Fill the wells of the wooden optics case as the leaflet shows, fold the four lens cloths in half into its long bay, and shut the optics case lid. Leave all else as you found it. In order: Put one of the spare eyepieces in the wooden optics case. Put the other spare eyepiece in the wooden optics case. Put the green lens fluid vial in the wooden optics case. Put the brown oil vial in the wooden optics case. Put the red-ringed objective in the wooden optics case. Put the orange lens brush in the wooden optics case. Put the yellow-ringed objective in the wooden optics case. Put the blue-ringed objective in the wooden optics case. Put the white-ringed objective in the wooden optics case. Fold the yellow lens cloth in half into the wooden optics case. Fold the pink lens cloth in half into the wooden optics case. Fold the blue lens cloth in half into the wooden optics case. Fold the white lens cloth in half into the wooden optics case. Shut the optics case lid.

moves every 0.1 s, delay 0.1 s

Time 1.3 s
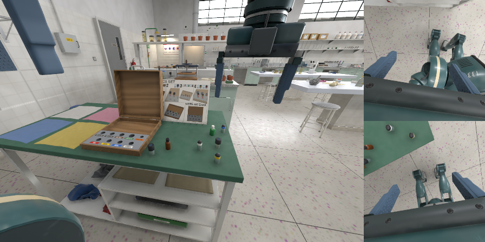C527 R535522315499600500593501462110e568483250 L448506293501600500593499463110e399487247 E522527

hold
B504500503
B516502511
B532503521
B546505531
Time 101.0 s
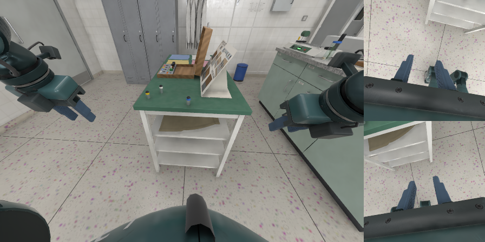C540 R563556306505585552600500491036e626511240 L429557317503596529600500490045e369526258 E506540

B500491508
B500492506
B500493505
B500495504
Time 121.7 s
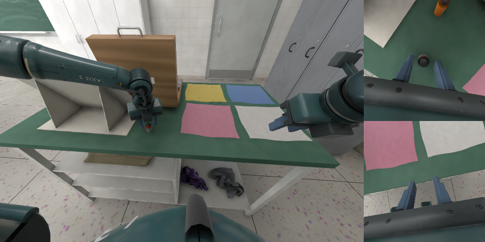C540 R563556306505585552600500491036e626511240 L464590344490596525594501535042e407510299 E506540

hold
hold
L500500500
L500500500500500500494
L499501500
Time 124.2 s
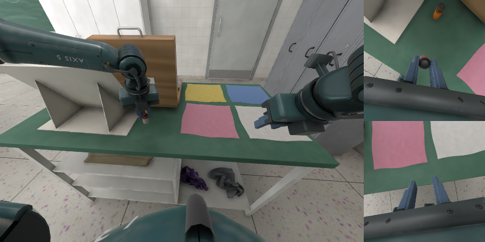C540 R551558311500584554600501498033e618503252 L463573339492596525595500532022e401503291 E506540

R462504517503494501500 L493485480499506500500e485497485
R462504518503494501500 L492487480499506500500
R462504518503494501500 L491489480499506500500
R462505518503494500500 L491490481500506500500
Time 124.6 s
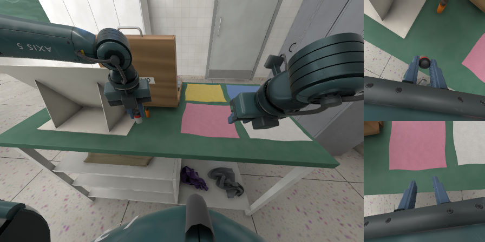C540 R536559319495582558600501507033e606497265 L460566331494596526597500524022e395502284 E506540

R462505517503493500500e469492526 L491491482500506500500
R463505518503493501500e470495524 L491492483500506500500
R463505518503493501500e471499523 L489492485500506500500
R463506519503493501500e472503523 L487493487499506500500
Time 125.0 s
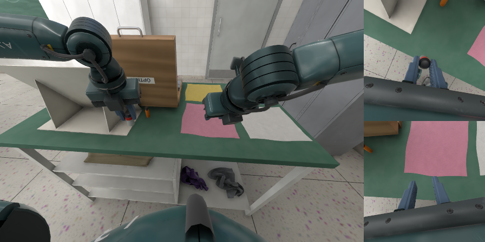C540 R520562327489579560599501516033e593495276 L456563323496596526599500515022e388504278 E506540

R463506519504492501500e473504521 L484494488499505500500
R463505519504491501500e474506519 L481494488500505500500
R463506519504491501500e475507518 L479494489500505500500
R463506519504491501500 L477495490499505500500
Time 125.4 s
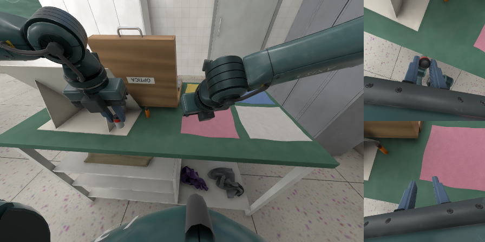C540 R505564335481576562596501527033e582497284 L449560318499596526600499507022e380509271 E506540

R463507520504491501500 L476495491499504501500
R464507519504492501500 L476496492500504500500
R465508519504493501500 L477496493500504500500
R465508520503494501500 L479497494500504500500
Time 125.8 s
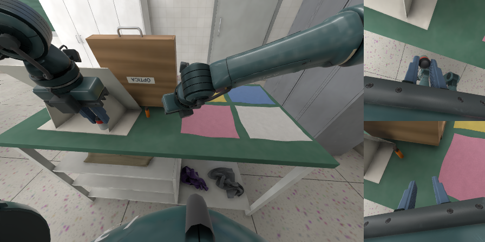C540 R489567343473572564592500539033e571502291 L439558315500597526600499501022e373518263 E506540

R466509521 L482499495500504501500
R467510520501498501500 L485500496500503501500
R467513520 L487500497500503500500
R468514520 L489500498500503500500
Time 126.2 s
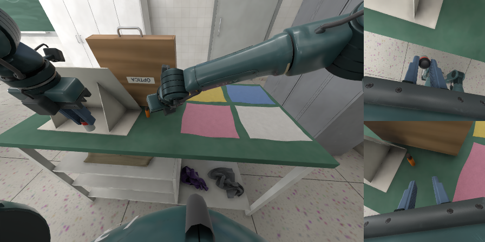C540 R475571352469571564590500543033e558509296 L431557313501597526600500496022e369525259 E506540

R473513518 L491500499500502500500
R478511516 L493499499500501500500
R484509512 L496499500500501500500
R489506508 L498500500
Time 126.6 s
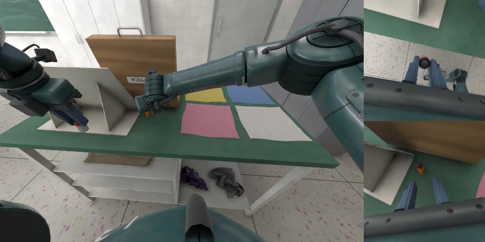C540 R464576359469571564590500543033e547516299 L428557312502596526600500493022e368528257 E506540

R495503504 L499500500
hold
hold
hold
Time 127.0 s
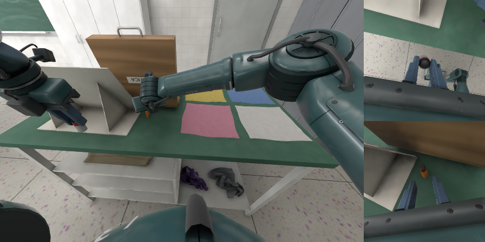C540 R462577360469571564590500543033e546517299 L427557312502596526600500492022e368528257 E506540

R500499500
hold
R500499500
R500499500
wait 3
R500501501
R499502503
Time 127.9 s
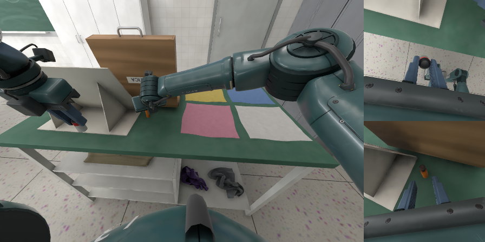C540 R462577360469571564590500543033e546517299 L427557312502596526600500492022e368528257 E506540

R497503504
R497504504
R497504503
R498504504
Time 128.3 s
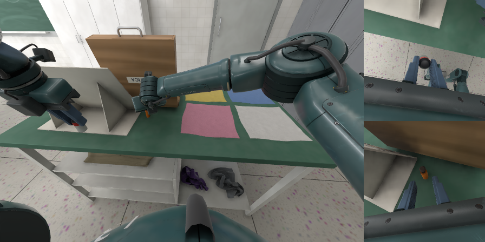C540 R461578362469571564590500543033e544518299 L427557312502596526600500492022e368528257 E506540

R498504504500500499500
R498504504
R497503504
R498503504
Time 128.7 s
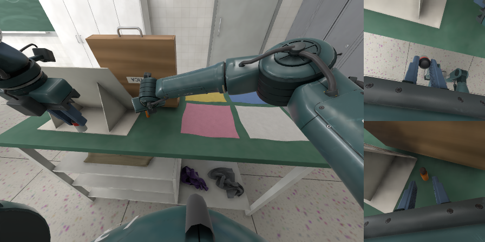C540 R460580364470571564590499543033e542520299 L427557312502596526600500492022e368528257 E506540

R498504504
R498504504
R497504503
R498504504
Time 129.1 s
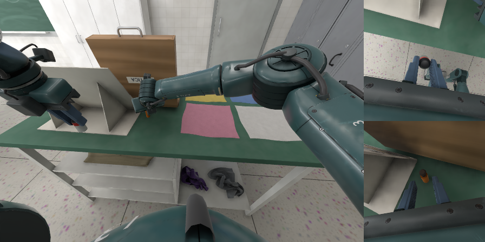C540 R459581365470571564590500543033e541522300 L427557312502596526600500492022e368528257 E506540

R498504504
R498504504
R498504504
R498504504
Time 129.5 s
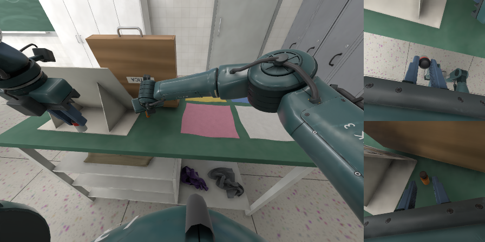C540 R459583367470571564590500543033e540524300 L427557312502596526600500492022e368528257 E506540

R498504504
R498504504
R498504504
R498504504
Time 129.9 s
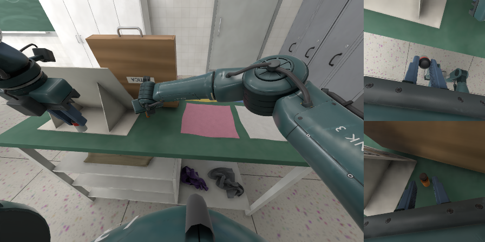C540 R458585369470571564590500543033e538526300 L427557312502596526600500492022e368528257 E506540

R498504503
R499504503
R498504504
R498504504
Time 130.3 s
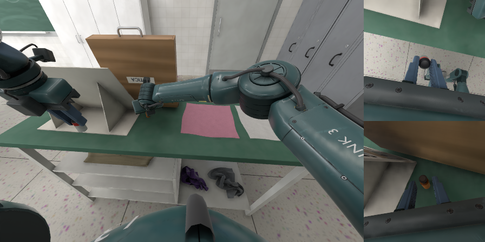C540 R457586370470571564590500543033e537528300 L427557312502596526600500492022e368528257 E506540

R498504503
R499503503
R499502502
R500501501
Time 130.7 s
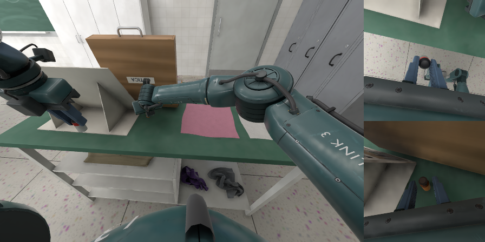C540 R456588372470571564590499543033e535530300 L427557312502596526600500492022e368528257 E506540

hold
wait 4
R500501500
hold
hold
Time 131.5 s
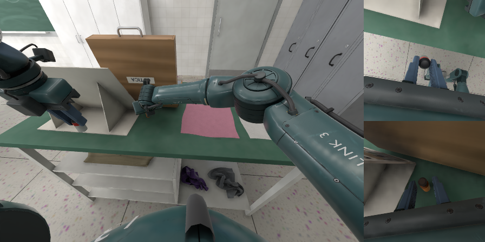C540 R456589372470571564590499543033e535530300 L427557312502596526600500492022e368528257 E506540

hold
R500500500500500500495
hold
hold
R500500500500500500495
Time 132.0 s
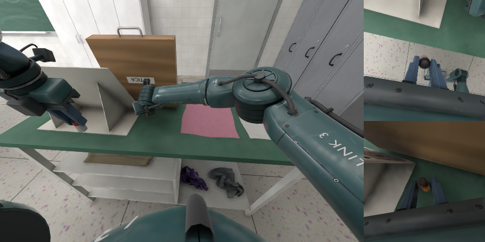C540 R456589372470571564590499543028e535530300 L427557312502596526600500492022e368528257 E506540

hold
R500500500500500500495
hold
R500500500500500500495
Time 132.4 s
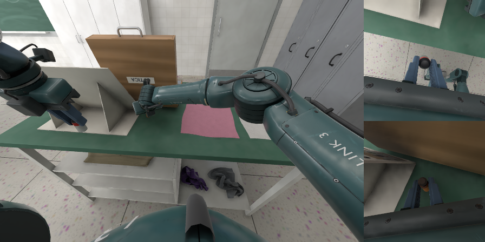C540 R456589372470571564590500543018e535530300 L427557312502596526600500492022e368528257 E506540

hold
R500500500500500500495
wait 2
R502493495
R504486490
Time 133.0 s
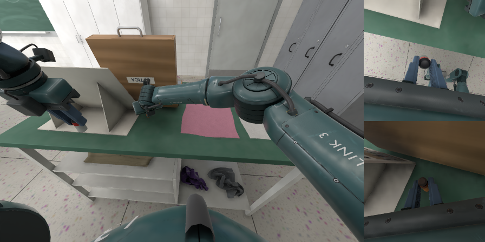C540 R457588371470571564590500543017e536529300 L427557312502597526600500492022e368528257 E506540

R509479484e514474498
R513476479
R517475476
R518476474
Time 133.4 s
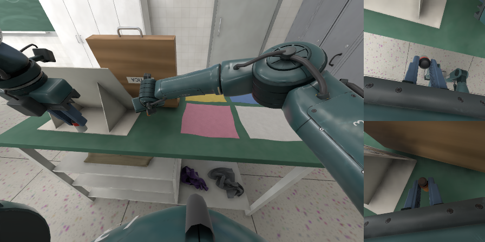C540 R461578363470571564590499543017e543518299 L427557312502596526600500492022e368528257 E506540

R521479474
R524482475
R527485476
R528487477
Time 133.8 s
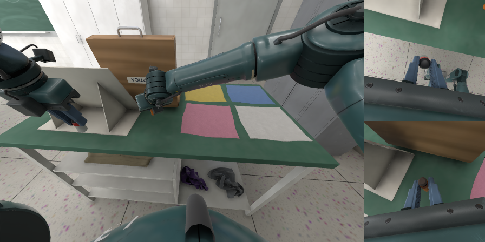C540 R471571352470570564590500543017e555508296 L427557312502597526600500492022e368528257 E506540

R530488477
R531489478
R531490479
R532491480
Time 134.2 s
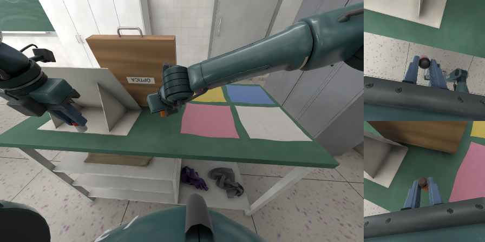C540 R483566343470570564590500543017e569502291 L427557312502597526600500492022e368528257 E506540

R533492481e532489484
R534492482
R534492483
R535493483
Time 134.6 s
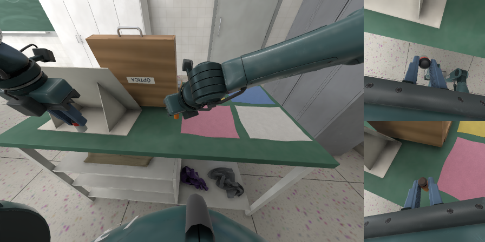C540 R497562335469570564590500543017e583498284 L427557312502596526600500492022e368528257 E506540

R535493484
R535493484
R535493485e534500474
R536493486e534502472
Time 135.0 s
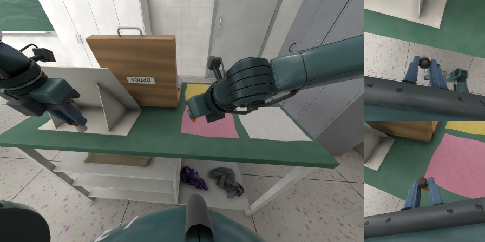C540 R512559328470570564590500543017e598498274 L427557312502596526600500492022e368528257 E506540

R536494486e534506471
R536494487e534510469
R536495488e533514467
R536495489e532517466
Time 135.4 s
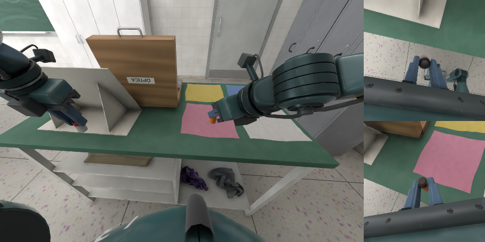C540 R527557322469571564590500543017e612502261 L427557312502597526600500492022e368528257 E506540

R533496490
R529496492
R521498495
R513499497
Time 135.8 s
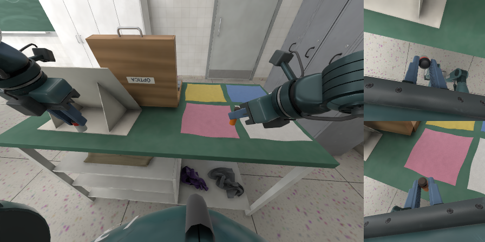C540 R539555319469571564590500544017e622510250 L427557312502596526600500492022e368528257 E506540

R506500498
hold
hold
hold
hold
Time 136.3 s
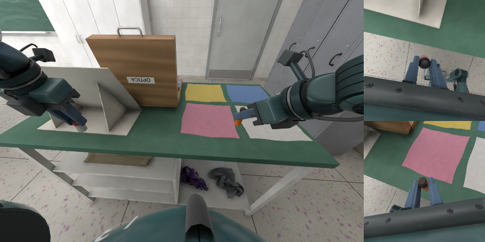C540 R541555318470571564590500543017e623511248 L427557312502596526600500492022e368528257 E506540

B500501500
B500503500
B500506500
B500508500
B499509500
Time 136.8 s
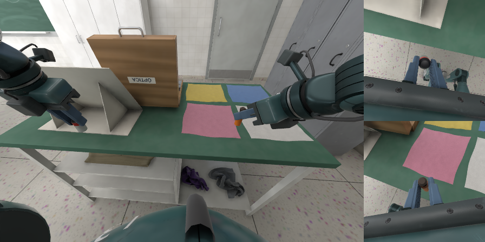C540 R541555318470571564590500543017e623511248 L427557312502596526600500492022e368528257 E506540

B499511500
B499513500
B500515500
B500517500
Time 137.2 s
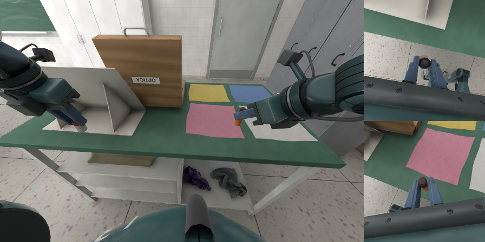C540 R541555318470571564590500543017e623511248 L427557312502596526600500492022e368528257 E506540

B499518500
B499520500
B499521500
B499523501
